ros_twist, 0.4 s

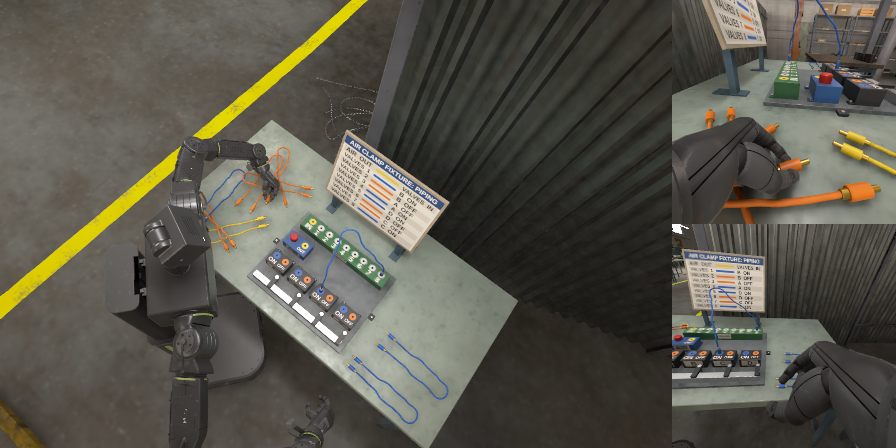R 374 -421 281, -15 55 -82, 97 26 0, 14, tips 12 20 105, 13 58 105, 5 36 63, -9 34 56, -18 33 50. L 344 421 -1, -31 -61 -73, -89 46 0, 2, tips 14 -29 105, 13 -51 105, 5 -37 58, -8 -33 52, -18 -33 47. Base. Camera 291 -458 1652, 17 39 -90, 97 -20 10

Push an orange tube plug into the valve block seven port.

right_twist: {linear: {x: 0.000, y: 0.000, z: 0.000}, angular: {x: 0.00, y: 0.00, z: 0.00}}
right_gripper: {position: 0.014}
right_thumb: {thumb_x: 0.000, thumb_y: 0.000, thumb_z: 0.000}
right_index: {index_x: 0.000, index_y: 0.000, index_z: 0.000}
right_middle: {middle_x: 0.000, middle_y: 0.000, middle_z: 0.000}
right_ring: {ring_x: 0.000, ring_y: 0.000, ring_z: 0.000}
right_little: {little_x: 0.000, little_y: 0.000, little_z: 0.000}
left_twist: {linear: {x: 0.000, y: 0.000, z: 0.005}, angular: {x: 0.00, y: 0.00, z: 0.00}}
left_gripper: {position: 0.001}
left_thumb: {thumb_x: 0.000, thumb_y: 0.000, thumb_z: 0.000}
left_index: {index_x: 0.000, index_y: 0.000, index_z: 0.000}
left_middle: {middle_x: 0.000, middle_y: 0.000, middle_z: -0.009}
left_ring: {ring_x: 0.001, ring_y: -0.002, ring_z: -0.008}
left_little: {little_x: -0.001, little_y: -0.003, little_z: -0.005}
cmd_vel: {linear: {x: 0.000, y: 0.000}, angular: {z: 0.000}}
